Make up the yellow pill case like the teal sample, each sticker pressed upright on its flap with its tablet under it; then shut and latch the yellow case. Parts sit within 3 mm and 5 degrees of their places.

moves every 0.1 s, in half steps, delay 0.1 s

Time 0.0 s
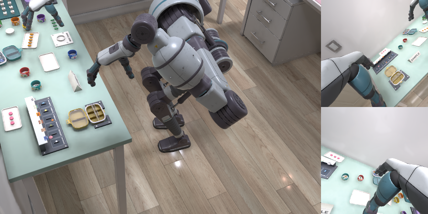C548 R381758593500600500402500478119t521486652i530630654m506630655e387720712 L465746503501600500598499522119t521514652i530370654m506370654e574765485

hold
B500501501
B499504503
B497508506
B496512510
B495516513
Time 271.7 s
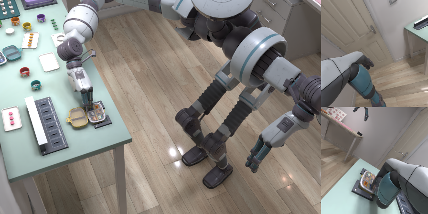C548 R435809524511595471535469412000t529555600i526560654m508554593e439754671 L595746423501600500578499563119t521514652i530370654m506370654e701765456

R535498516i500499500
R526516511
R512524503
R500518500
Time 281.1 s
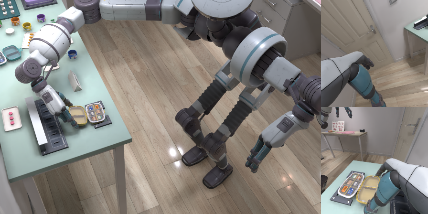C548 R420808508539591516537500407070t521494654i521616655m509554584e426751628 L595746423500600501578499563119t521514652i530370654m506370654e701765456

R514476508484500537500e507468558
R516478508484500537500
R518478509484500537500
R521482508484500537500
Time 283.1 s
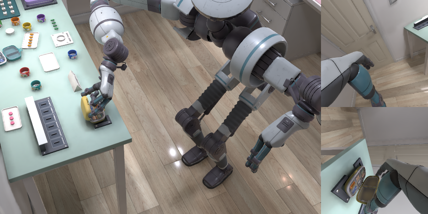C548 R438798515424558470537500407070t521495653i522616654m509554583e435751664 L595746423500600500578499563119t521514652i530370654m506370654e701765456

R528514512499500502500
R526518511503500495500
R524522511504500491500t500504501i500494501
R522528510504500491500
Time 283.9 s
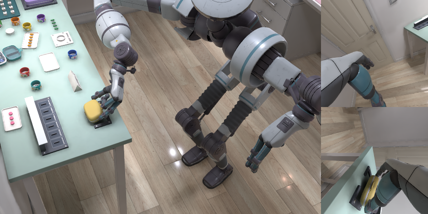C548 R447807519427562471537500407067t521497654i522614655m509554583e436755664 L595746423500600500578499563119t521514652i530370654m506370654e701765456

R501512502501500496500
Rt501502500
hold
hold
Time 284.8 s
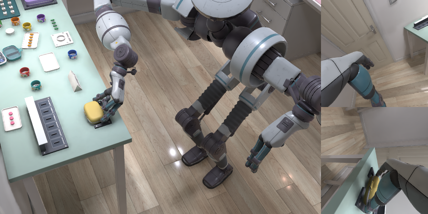C548 R448810519429564472537500407069t521496654i521617655m509554583e436755664 L595746423500600500578499563119t521514652i530370654m506370654e701765456

Rt500498500i500501500
Rt500497500i500503500
Rt500499500
hold
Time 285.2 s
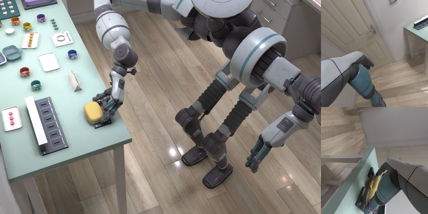C548 R447810519429564472537500407074t520493654i521620655m509554583e436755664 L595746423500600500578499563119t521514652i530370654m506370654e701765456

Ri500503500m500500504
R500498500501500498500t501500500i500503500m500500507
R498494499502500492500t501499500i500503500m500500507
R498486499506500485500m500500505
R498476499511500476500m500500503e496462499
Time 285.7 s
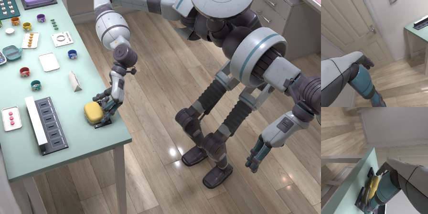C548 R447809519431567472537500407076t521493654i521624654m509554590e436754664 L595746423500600500578499563119t521514652i530370654m506370654e701765456

R497468497513500468500e495452495
R495466497514500462500t500499499
R494472498514504464500m500500501
R492476498508512469500
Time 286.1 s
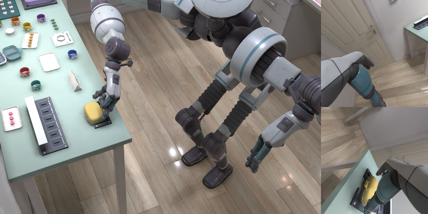C548 R447804519448583479537500407076t521493654i521624654m509554592e435745663 L595746423501600500578499563119t521514652i530370654m506370654e701765456

R490484497502522476500t500499500
R492490498499530481500
R494494498495536486500
R494498498495538488500
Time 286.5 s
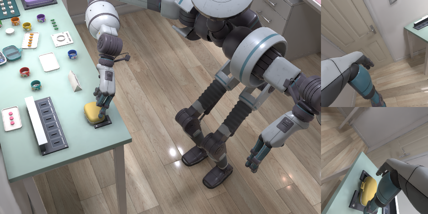C548 R446801519459591488521496402078t521491653i521624654m509554593e434745661 L595746423500600500578499563119t521514652i530370654m506370654e701765456

R494496498495538488500e494502484
R494496498495538488500
R494496498495538488500
R494498498495538488500
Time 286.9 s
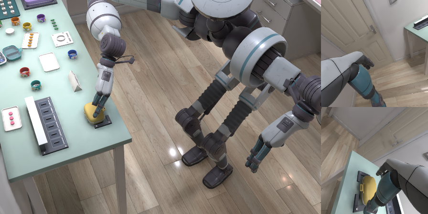C548 R445800519465594495493492401077t521491653i521624654m509554593e433746658 L595746423500600500578499563119t521514652i530370654m506370654e701765456

R492496498495538488500
R492496500495538488500e493500480
R490496499495538488500e493498473
R490496499495538488500e493500473
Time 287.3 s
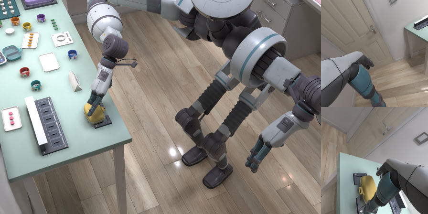C548 R444800519473596499466490407077t521491653i521624654m509554593e431746654 L595746423501600500578499563119t521514652i530370654m506370654e701765456

R492498500497538489500e491504473
R492496500495538488500e493500471
R492498500495538488500
R490498499495538488500
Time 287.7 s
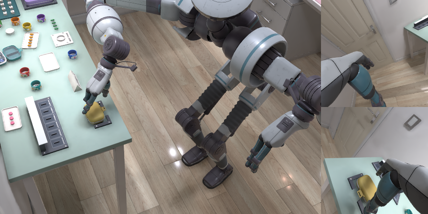C548 R443799519482598502441491420077t521491653i521624654m509554593e430747649 L595746423501600500578499563119t521514652i530370654m506370654e701765456

R490498499497538489500
R492498500497538489500
R492498500497538489500
R491498502495538488500e495498472
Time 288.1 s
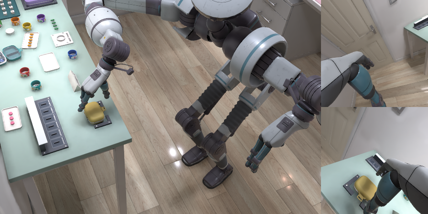C548 R441799519491600502421494439077t521491653i521624654m509554593e428748644 L595746423501600500578499563119t521514652i530370654m506370654e701765456

R491498502496536491500
R493498502496530491500
R496498499498522493500
R498498499499512496500
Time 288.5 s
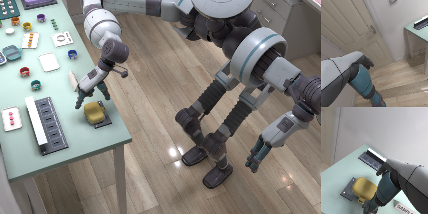C548 R440799520499600500409499459077t521491653i521624654m509554593e428748640 L595746423500600500578499563119t521514652i530370654m506370654e701765456

R500500500501506498500
hold
hold
hold
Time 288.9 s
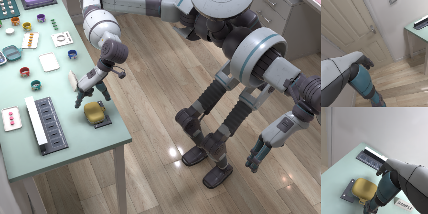C548 R440798519500600500407500463077t521491653i521624654m509554593e427748639 L595746423500600500578499563119t521514652i530370654m506370654e701765456

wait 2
R499514489500494500500t500503500i500496500
R499528481500488500500t500505500i500495500
R498538475500484500500i500496500
R500536475500486500500t500504500i500496500e498512491
R500534484t500504500i500496500e499512496
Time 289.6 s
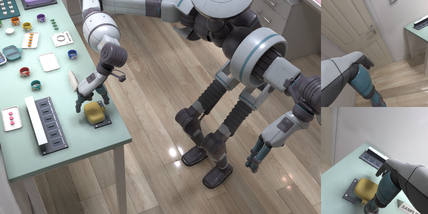C548 R440804516500600500410500456070t522496653i521619655m509554593e427751638 L595746423500600500578499563119t521514652i530370654m506370654e701765456

R502528492i500496501e499508498
R505526497498498501500t500514501i501487501m500500497
R505524497t500501500i500499500m499500500
R505520495500500500500t500504500i500498500m500500499
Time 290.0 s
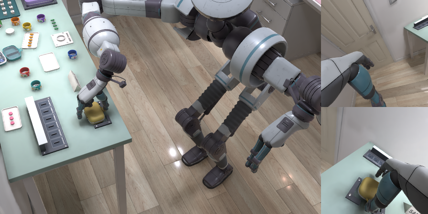C548 R440810514500600500412500453057t521504654i522609656m509554591e427753637 L595746423500600500578499563119t521514652i530370654m506370654e701765455

R505516495t500495499i499507499m500500502
R503510497
hold
R500500500
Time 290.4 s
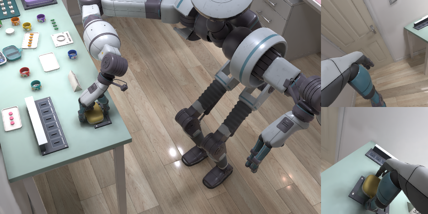C548 R441813513500600500411500453062t521502653i521615655m509554593e427755636 L595746423500600500578499563119t521514652i530370654m506370654e701765455

hold
Rt500503500i500499500
R502500501t500506500i500496500
Rt500509500i500492500
R501500502t500511500i500490500
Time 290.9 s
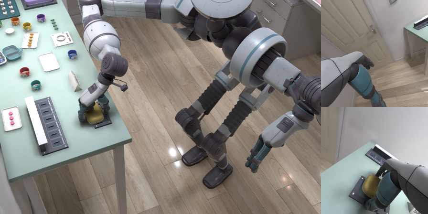C548 R441813513500600500411500454056t522506653i521611655m509554593e427755636 L595746423500600500578499563119t521514652i530370654m506370654e701765455

R503500503t500512500i500489500
Rt500511500i500489500
R504500501t500505500i501494500m500500499
Rt501518499i502481499m500500497
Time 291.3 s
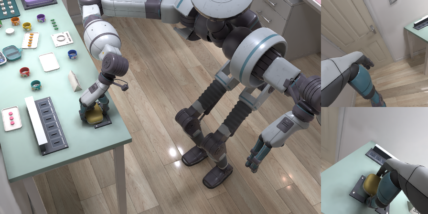C548 R442813513500600500411500454047t522512653i521605655m509554593e427755636 L595746423500600500578499563119t521514652i530370654m506370654e701765455

R503500503t502532496i504468496m500499496
Rt502536494i504465494m500500496
Rt502539492i505463493m500500496
Rt499538491i504463492m500500496
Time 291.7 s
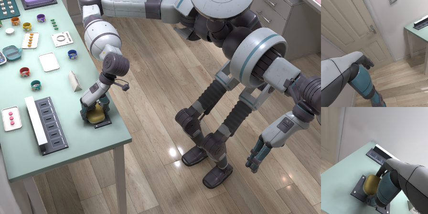C548 R443813513500600500411500454041t525516654i522601655m509554588e427755636 L596746423500600501578499563119t521514652i530370654m506370654e701765455

R497502503t499538492m500500496
Rm500500496
R497504503
R497506503t498535492i504466493m500500496
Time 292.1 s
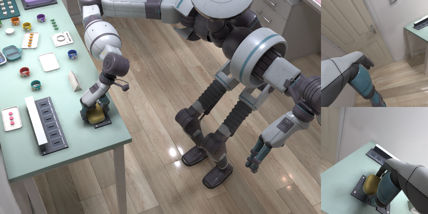C548 R443813513500600500411500454041t525516654i522601655m509554583e427755636 L595746423500600501578499563119t521514652i530370654m506370654e701765455

R497506503t498534493i504467494m500500496
Rt497532494i504469495m500501497
R497506503t497531494i504470495m500501498
Rt497530494i503470495m500502499
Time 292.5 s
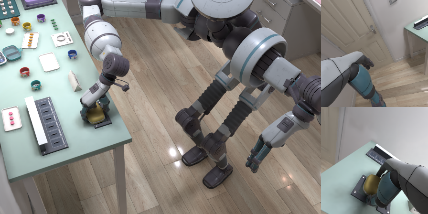C548 R443813513500600500411500454041t525516653i522601655m509555579e427755636 L596746423500600500578499563119t521514652i530370654m506370654e701765455

hold
hold
Rt498516499i501485499
Rt501500500i501500500m500499500
Ri501501500
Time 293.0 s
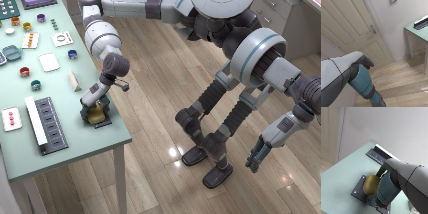C548 R443813513500600500411500454043t524515653i522601655m509556579e427755636 L596746423500600500578499563119t521514652i530370654m506370654e701765455

Rt501500500
Rt499500500i500501500
Rt499500500
Rt498496500i499505500m500500501
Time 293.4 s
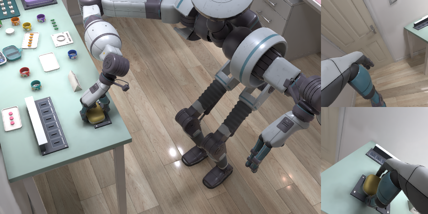C548 R442813514500600500411500454045t526513653i523603655m509555579e427755636 L595746423500600500578499563119t521514652i530370654m506370654e701765455

Rt497491500i499510500m500499507
Rt495487500i498515500m500500507
Rt495486499i498517499m500500507
Rt496489499i499512499m500500507
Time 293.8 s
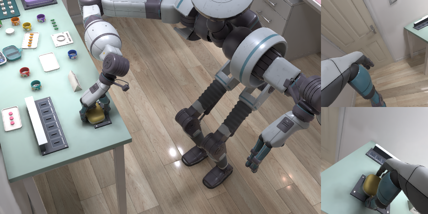C548 R442813514500600500411500454060t523504654i521614655m509555585e427755636 L595746423500600500578499563119t521514652i530370654m506370654e701765455

Rt497493499i500501500m500500506
R500492500t499500500m500500505
R500472500t501505501i500493501
R497454503t502505501i501496501e499472502
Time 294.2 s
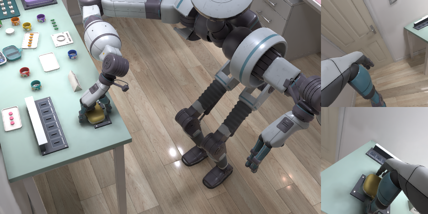C548 R442813514500600500411500454070t519496653i521619654m509555592e427755636 L595746423500600500578499563119t521514652i530370654m506370654e701765455

R492440506t502516502i501485502m500500498
R487432517t501501500i501500500m500500501
R480422530t501501500i500501500m500500501
R479428534t500509500i500493500m500500499
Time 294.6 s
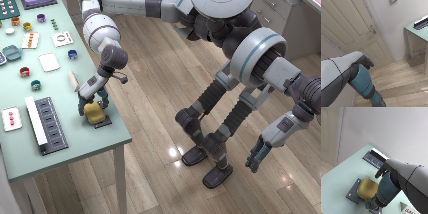C548 R440800516500600500411500454057t521505654i522611656m509554592e428748640 L595746423500600500578499563119t521514652i530370654m506370654e701765456

R483446526t500498499i499503499m500500501e507472529
R492470514t500501500i500501500m499500500
R497488505t500492499i500507499m500500501
Ri500502499
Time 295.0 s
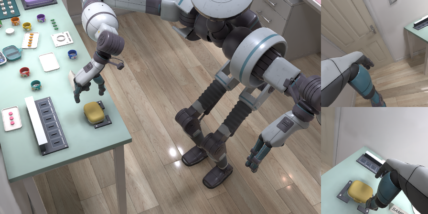C548 R437790521500600500411500454058t521506654i521613655m508554593e428744645 L595746423500600500578499563119t521514652i530370654m506370654e701765455

hold
hold
hold
hold
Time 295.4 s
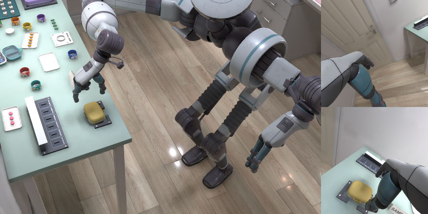C548 R437790521500600500411500454062t521502653i521614654m509554593e428744645 L595746423500600500578499563119t521514652i530370654m506370654e701765455

hold
hold
hold
hold
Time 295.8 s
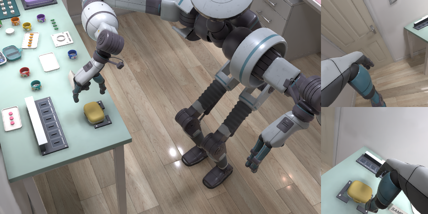C548 R437790521500600500411500454062t521502653i521614654m509554593e428744645 L595746423500600500578499563119t521514652i530370654m506370654e701765455

hold
hold
hold
hold
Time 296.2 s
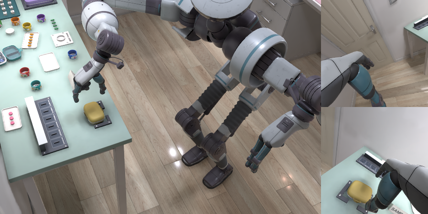C548 R437790521500600500411500454062t521502653i521614654m509554593e428744645 L595746423500600500578499563119t521514652i530370654m506370654e701765455

done
